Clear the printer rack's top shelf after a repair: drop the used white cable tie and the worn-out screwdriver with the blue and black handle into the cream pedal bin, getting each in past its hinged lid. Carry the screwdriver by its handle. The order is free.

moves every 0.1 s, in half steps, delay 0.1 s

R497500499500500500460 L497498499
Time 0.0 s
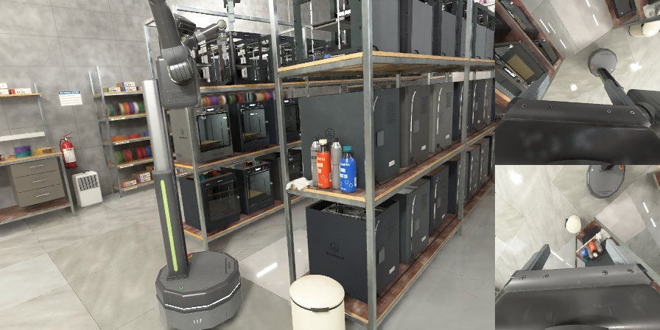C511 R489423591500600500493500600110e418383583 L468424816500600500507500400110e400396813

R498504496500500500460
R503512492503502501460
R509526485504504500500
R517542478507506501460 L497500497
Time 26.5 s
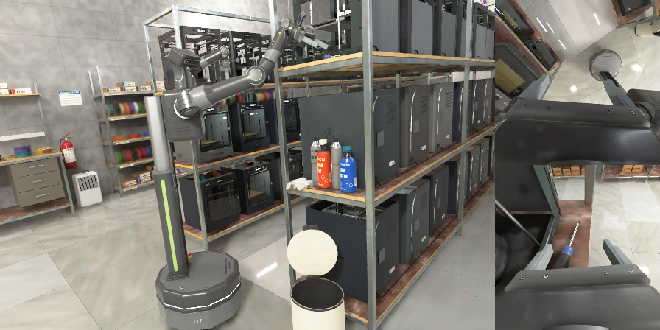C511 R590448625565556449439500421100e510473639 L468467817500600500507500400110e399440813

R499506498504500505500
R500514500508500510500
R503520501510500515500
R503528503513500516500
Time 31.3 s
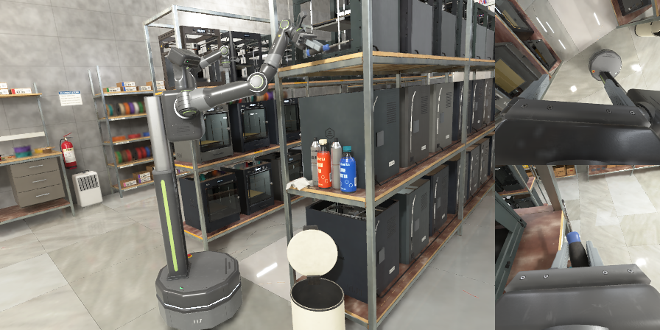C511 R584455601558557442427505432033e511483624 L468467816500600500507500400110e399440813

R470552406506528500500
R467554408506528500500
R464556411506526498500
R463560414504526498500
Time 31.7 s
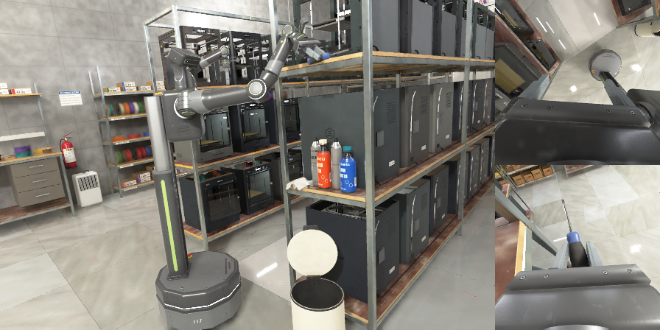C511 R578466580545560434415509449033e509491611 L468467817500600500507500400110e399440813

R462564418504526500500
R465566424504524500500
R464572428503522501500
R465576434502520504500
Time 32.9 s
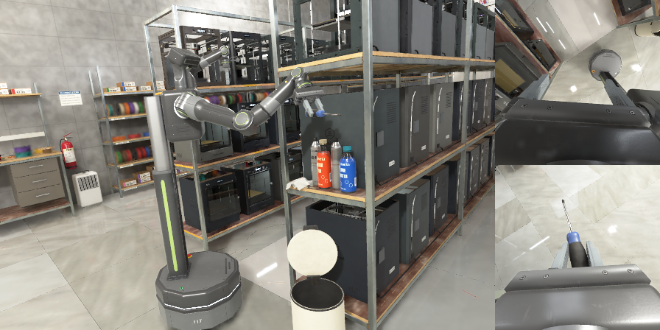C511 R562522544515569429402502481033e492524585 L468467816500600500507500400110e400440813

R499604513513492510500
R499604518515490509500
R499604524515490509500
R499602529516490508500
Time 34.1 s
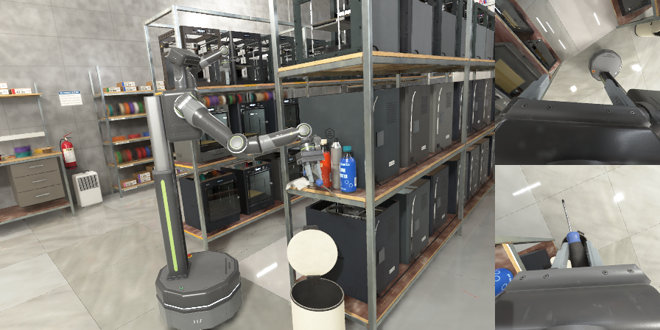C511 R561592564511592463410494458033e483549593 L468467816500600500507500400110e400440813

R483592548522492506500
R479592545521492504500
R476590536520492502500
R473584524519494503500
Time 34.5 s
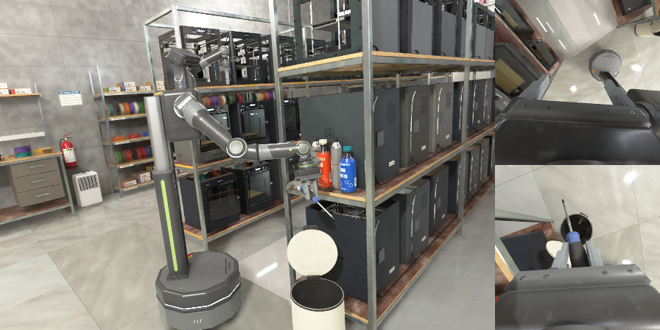C511 R557614574508598480413497451033e481554597 L468467816500600500507500400110e400440813

R475568512516498502500
R477554501513500501500
R483534494
R490516491504500498500
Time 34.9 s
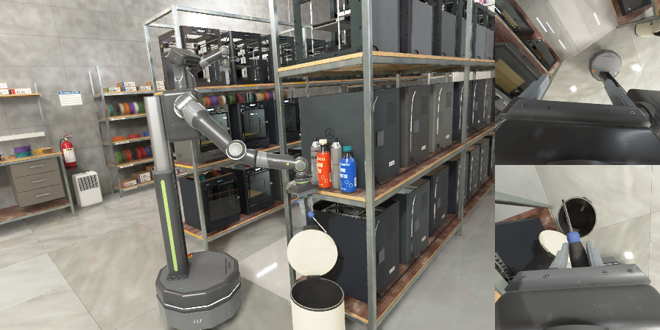C511 R552630578506600493414502449033e480555599 L468467816500600500507500400110e400440813

R493506494502500499500
hold
hold
hold
hold
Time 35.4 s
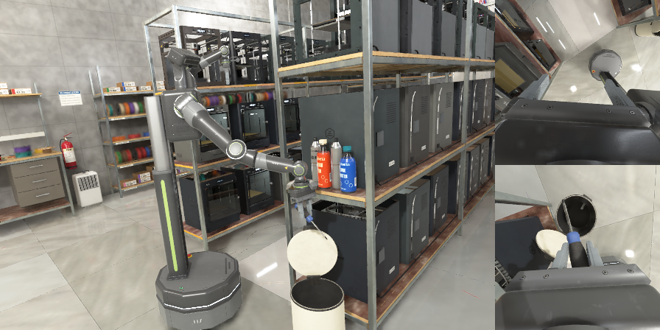C511 R551633576506600494414503449033e480555598 L468467816500600500507500400110e400440813

R499496503
hold
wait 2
R498500501 L496502500
R498504501e508500503 L496506500e503502497
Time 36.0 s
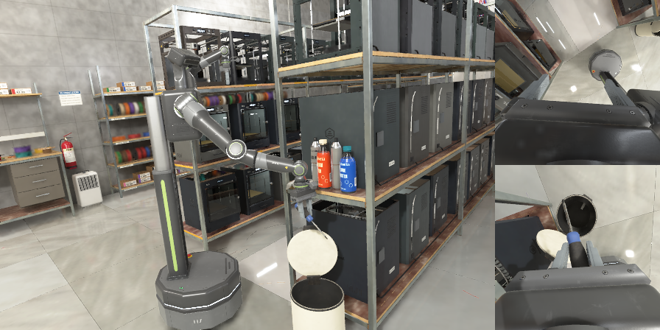C511 R551633577506600494414503449033e480555598 L468467816500600500507500400110e400440813

R498512501e505510502 L497514499e505510496
R497520499e505520502 L497522499e504518494
R497526499e505528502 L497528499e504524494
R497534499e505532502 L496534500e503532497
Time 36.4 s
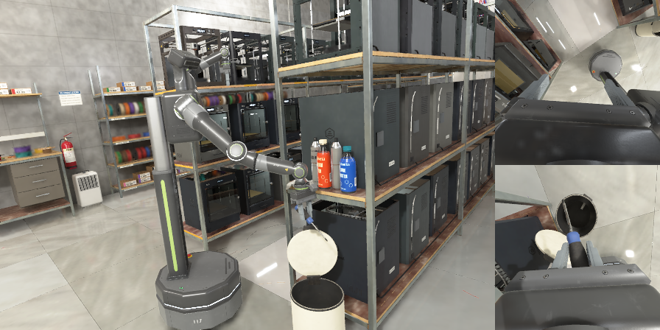C511 R551636577506600494414503449033e481558599 L468470816500600500507500400110e400443813

R497540499e509534505 L495542498e503538501
R498546501e512532508 L496548500e502544506
R498544501e511532506 L497546499e503542503
R498538501e506536504 L497540499e503534497
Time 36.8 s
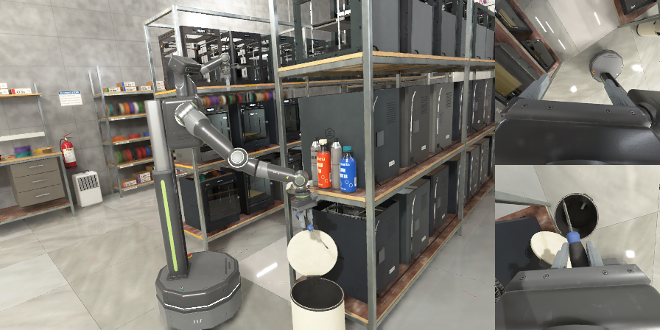C511 R551646577506600494414503449033e482566599 L468480816500600500507500400110e399453814

R497538499e505536502 L496538500e503536497
R496538500e505536502 L495538498e503536497
R496534502e503536503 L497536499e502532495
R498532501e503536501 L497534499e504530494
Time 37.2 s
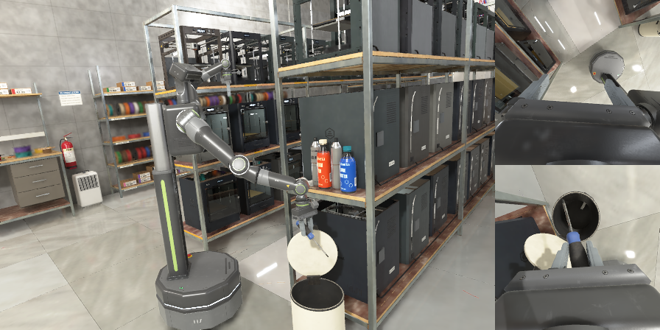C511 R551655577506600494414503449033e482574599 L468489816500600500507500400110e399462815

R497536499e505536502 L496538500e503534497
R497536499e505536502 L496538500e503536497
R498538501e506534504 L497540499e503536497
R497538499e506536504 L497538499e503534497
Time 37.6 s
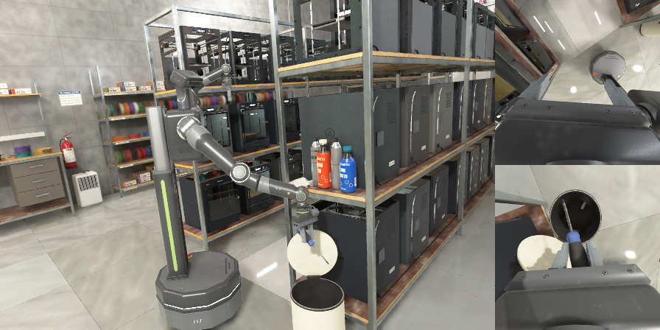C511 R551663577506600494414503449033e482583599 L468498816500600500507500400110e399470815

R497536499e503538503 L497538499e502534495
R498538501e505536502 L496540500e503536497
R496538502e505538502 L496540500e503536497
R498536501e503538501 L497538499e502534495
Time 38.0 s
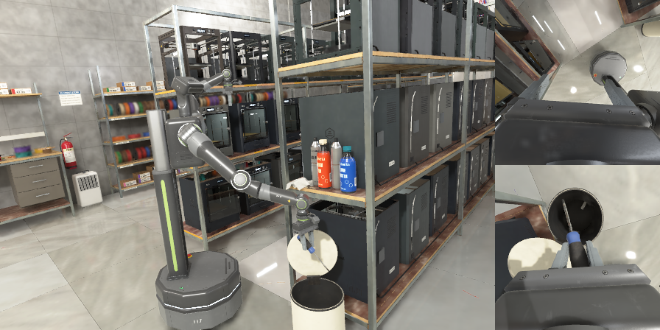C511 R551672577506600494414502449033e482592599 L468507816500600500507500400110e400479815

R497538499e505536502 L497538499e503536497
R497538499e505534502 L496538500e503536497
R498534501e503536501 L496536500e502534495
R498536501e505536502 L497538499e503534497
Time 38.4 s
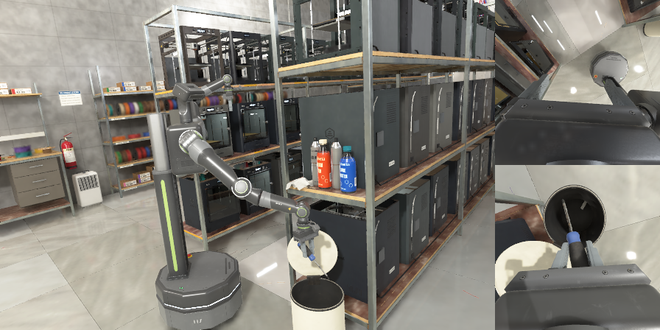C511 R551681577506600494414502449033e482601599 L468516816500600500507500400110e400488815

R497536499e505536502 L497538499e503534497
R498536501e505536502 L497538499e503536497
R498538501e505536502 L497538499e503536497
R498538501e503536503 L497538499e503536497
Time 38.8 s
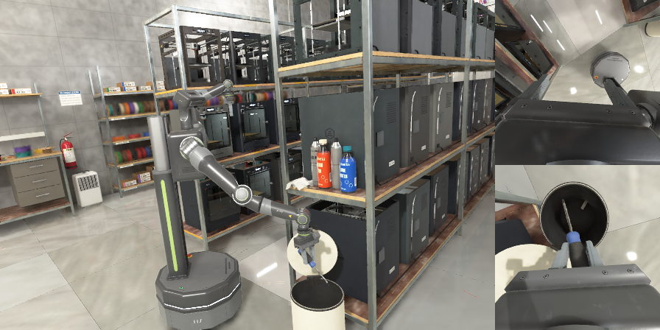C511 R551690577506600494414502449033e482609599 L468524816500600500507500400110e400497815

R498534501e503538501 L496538500e503534497
R497536499e503538501 L496538500e503536497
R497536499e503538501 L497538499e502534495
R498536501e503538503 L497538499e502534495
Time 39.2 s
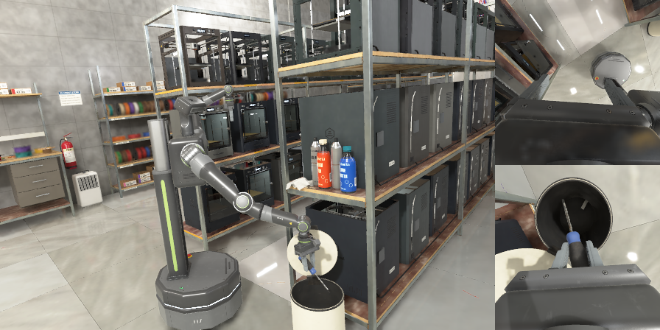C511 R551699577506600494414503449033e482618599 L468533816500600500507500400110e400506815

R498538501e505536502 L497538499e503536497
R498538501e505536502 L497538499e503536497
R498534501e500538500 L497534499e502532495
R497526499e497540497 L497528499e504526488
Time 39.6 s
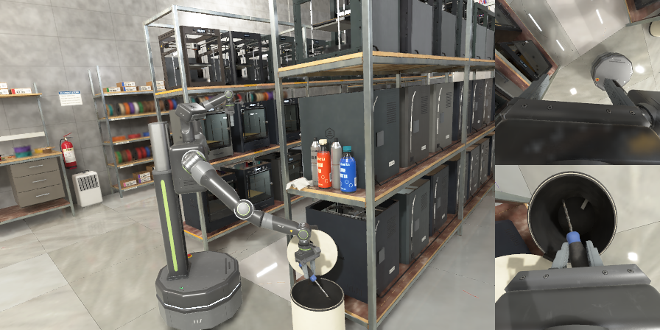C511 R551708577506600494414502449033e482627599 L468542816500600500507500400110e400515814

R497518499e497534497 L496520500e504518488
R498512501e502518499 L496512500e503510492
L497506499
hold
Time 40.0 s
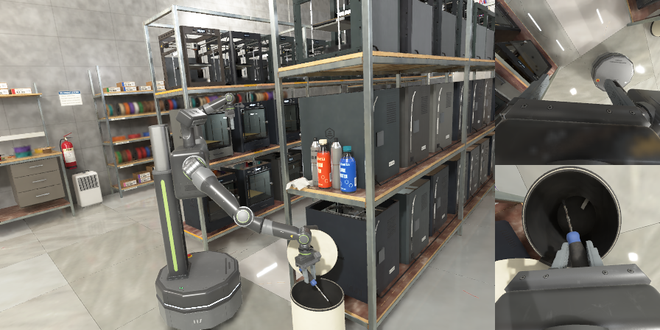C511 R551712577506600494414502449033e481635599 L468547816500600500507500400110e400520813

hold
hold
R498498501500500500537
hold
hold
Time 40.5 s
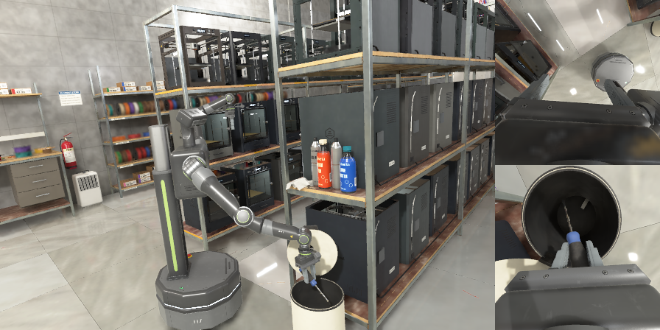C511 R551712577506600494414502449033e481635599 L468547816500600500507500400110e400520813

hold
R497500499
hold
hold
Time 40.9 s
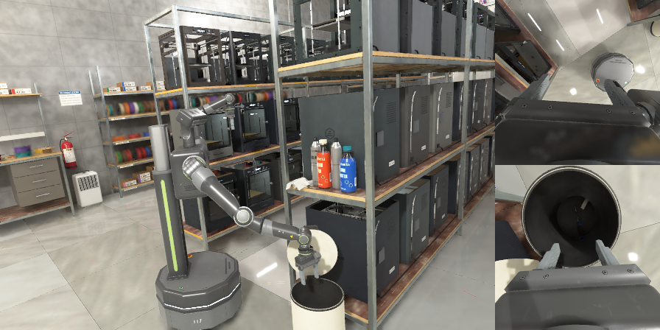C511 R551713577506600494414502449070e481635599 L468547816500600500507500400110e400520813

hold
hold
hold
hold
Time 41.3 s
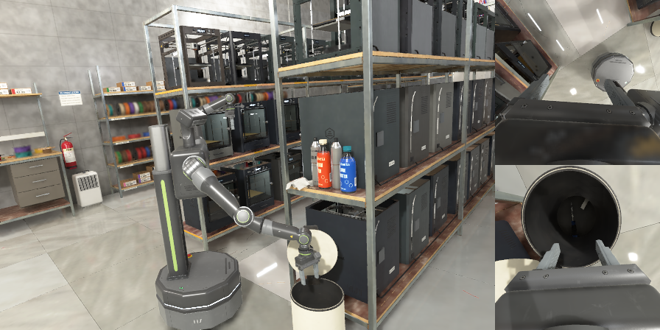C511 R551713577506600494414502449070e481635599 L468547816500600500507500400110e400520813

hold
hold
R498496501 L497498499
R498488501e505488502 L497488499e503486497
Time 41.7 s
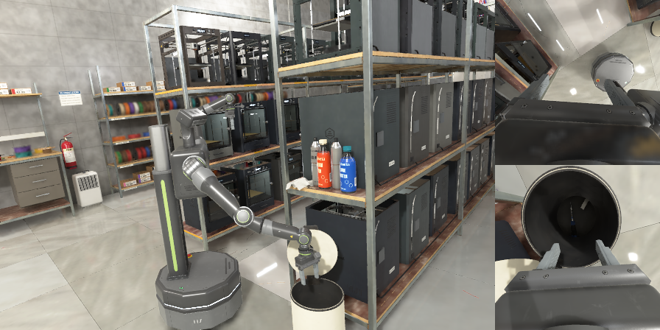C511 R551713577506600494414502449070e481635599 L468547816500600500507500400110e400520813

R497476499e505472502 L497476499e504474498
R499462498e505460502 L496464500e502462499
R498452501e500460500 L496454500e503452492
R498446501e497462497 L497448499e505446487
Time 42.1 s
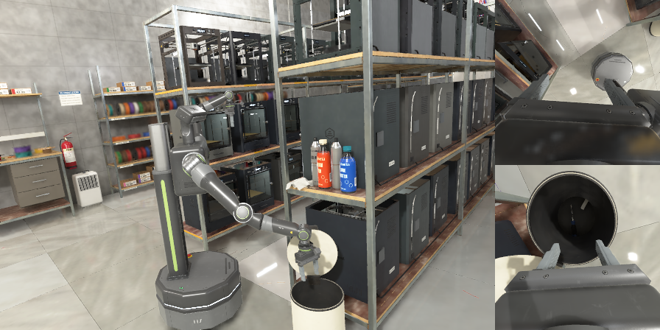C511 R551706577506600494414502449070e481630598 L468541816500600500507500400110e400515813

R496454500e500460500 L497452499e505450491
R498460501e505456502 L497458499e504456498
R498462501e506456504 L498462501e502458499
R498460501e503458503 L498462501e504458498
